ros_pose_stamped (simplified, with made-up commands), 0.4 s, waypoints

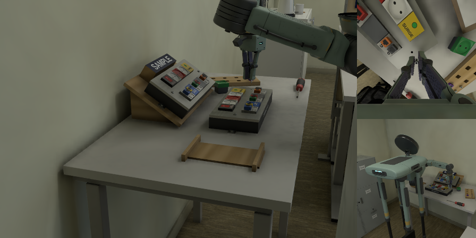R 519 -295 96, 0 0 -100, 72 -70 1, 8. Base. Camera 495 1167 464, 18 -92 -35, -98 -19 -1
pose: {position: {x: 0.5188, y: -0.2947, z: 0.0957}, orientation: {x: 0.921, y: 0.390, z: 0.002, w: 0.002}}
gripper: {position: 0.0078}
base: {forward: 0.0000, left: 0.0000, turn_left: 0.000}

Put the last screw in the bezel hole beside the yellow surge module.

pose: {position: {x: 0.5189, y: -0.2756, z: 0.0856}, orientation: {x: 0.894, y: 0.448, z: 0.000, w: 0.001}}
gripper: {position: 0.0005}
base: {forward: -0.0006, left: 0.0000, turn_left: 0.000}
